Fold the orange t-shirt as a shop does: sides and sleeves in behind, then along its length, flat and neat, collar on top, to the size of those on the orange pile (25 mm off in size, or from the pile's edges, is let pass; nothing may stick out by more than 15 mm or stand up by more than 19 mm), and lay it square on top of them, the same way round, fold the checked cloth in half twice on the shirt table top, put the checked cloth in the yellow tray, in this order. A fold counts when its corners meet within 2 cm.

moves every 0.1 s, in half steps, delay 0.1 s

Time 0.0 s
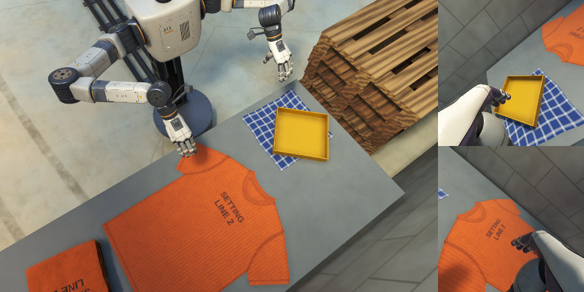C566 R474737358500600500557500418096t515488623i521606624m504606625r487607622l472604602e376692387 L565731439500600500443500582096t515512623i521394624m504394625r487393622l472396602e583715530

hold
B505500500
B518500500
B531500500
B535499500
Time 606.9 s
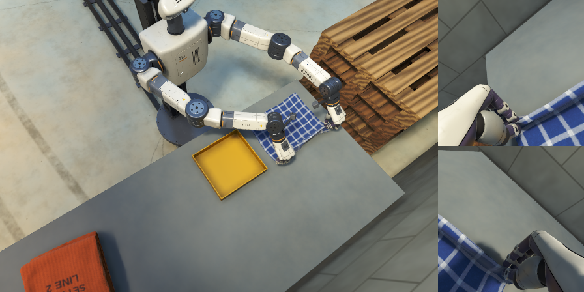C566 R582790363499600501561501421000t515540625i521553626m504550626r487547622l472549609e484744392 L642790404499600501438499579000t515464625i520450625m504448625r487453622l472451610e580747490

R485474523501502502500 L487472522
R485476523 L486474524
R486476524 L487476526
R483478526e485480486 L486480527498502501500
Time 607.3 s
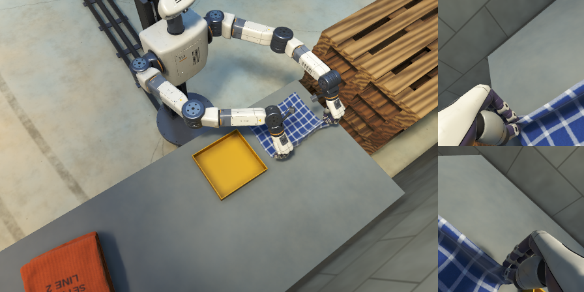C566 R579784367499600501560502420000t515540625i521553626m504550626r487547622l472549609e481741389 L639784409500600501439499579000t515464625i520450625m504448625r487453622l472451610e583745498

R483482526 L484482528
R481484527 L482482529e512488540
R482486529500502500500 L484484528
R481488530 L482488529
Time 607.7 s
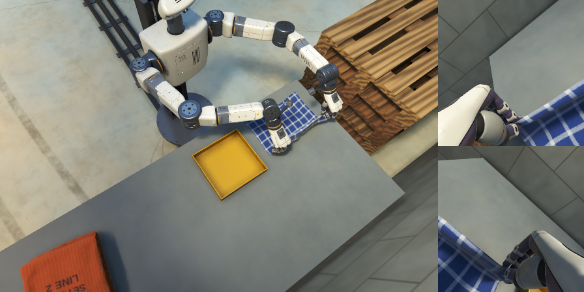C566 R576780373499600501560502420000t515540625i521553626m504550626r487547622l472549609e478738386 L636780414499600500439499580000t515464625i520450625m504448625r487453622l472451610e585744507

R481490530 L483492531501502502500
R483492526 L485492530
R485494523 L486494524
R490496518 L490498518
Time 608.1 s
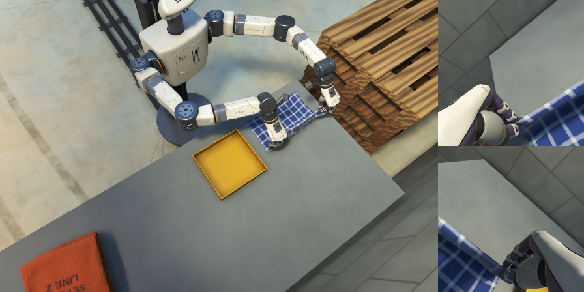C566 R572778379499600501560501420000t515540625i521553626m504550626r487547622l472549609e475736384 L632778420499600501440499580000t515464625i520450625m504448625r487453622l472451610e586743515

R493498511 L495500512
L499500505
R498500501
hold
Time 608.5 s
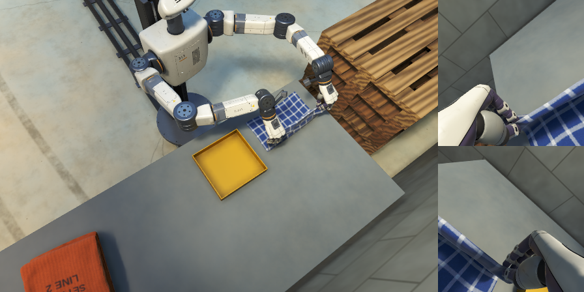C566 R570777382499600501560501420000t515540625i521553626m504550626r487547622l472549609e474736383 L630777423499600501440499580000t515464625i520450625m504448625r487453622l472451610e587743518

hold
R498500504 L498500504
R495500508500502500500 L493500509
R491500512 L490500515
R490500518 L488500519499502498500
